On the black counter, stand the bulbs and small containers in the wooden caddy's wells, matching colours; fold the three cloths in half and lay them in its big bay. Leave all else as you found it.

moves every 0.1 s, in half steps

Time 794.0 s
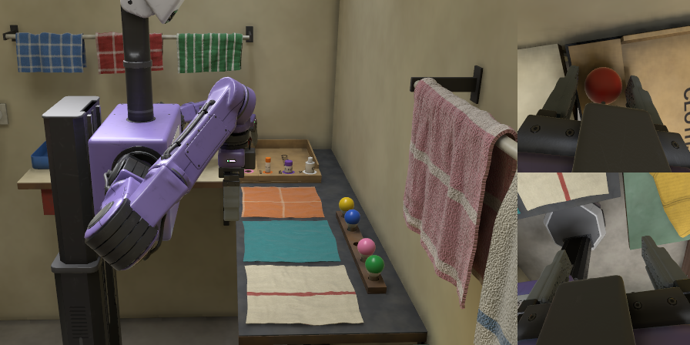C521 R482628522500600500504500400094e442611459 L483681809512590541596500473063e420635725

L500500500500500500500
hold
hold
hold
L498478496
L498454493
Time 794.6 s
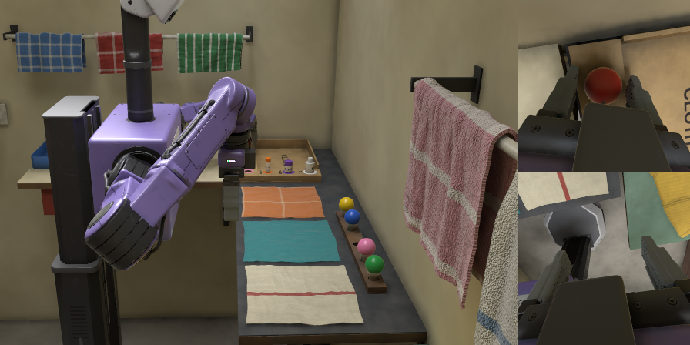C521 R482628522500600500504500400094e442611459 L483681809512591541596500473063e420635725

L497418490
L497394483
L503384465499504502500
L511392444499508502500
L524422416499514502500
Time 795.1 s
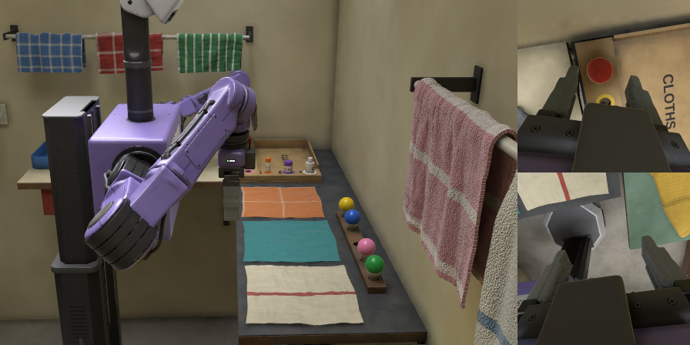C521 R482628522500600500504500400094e442611459 L483663805512591540596500471063e419634725

L535452394499520502500
L544478379500524500500e474534488
L549490369500526500500e477534488
L551494366500526500500e481530489
L551496366499526502500
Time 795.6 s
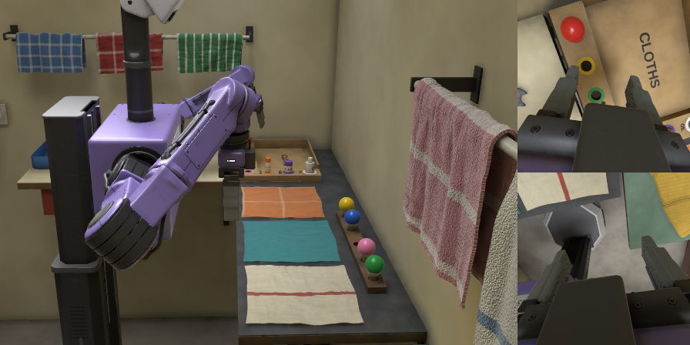C521 R482628522500600500504500400094e442611459 L491656783518590539590500457063e414639723

L551496366497526500500
L551496366497526500500
L549496365497526500500
L549496365497526500500
L549498365497526500500e509490504
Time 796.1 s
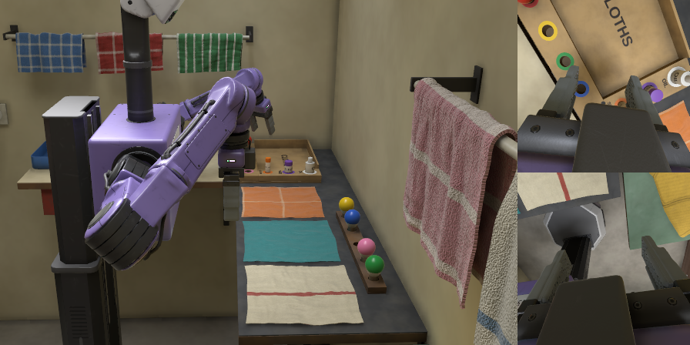C521 R482628522500600500504500400094e442611459 L500655757524590535582501443063e412640722

L550498363497526500500
L552498365497526500500
L552498365498528499500
L554500366498528499500
L555502367498530499500
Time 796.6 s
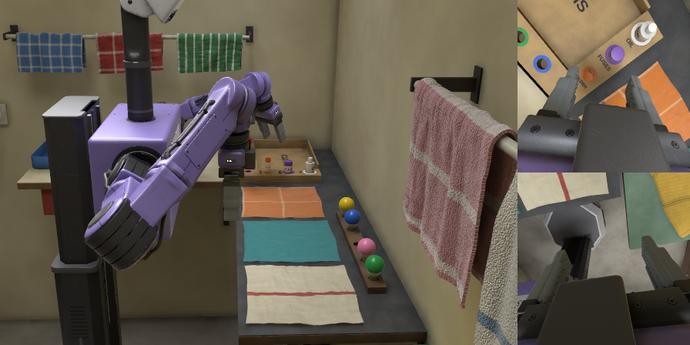C521 R482628522500600500504500400094e442611459 L510654732530590531571500429063e416635724

L558504367497530500500
L560506368499530502500
L561508369499530502500
L563508370499532502500
L565510371498532499500
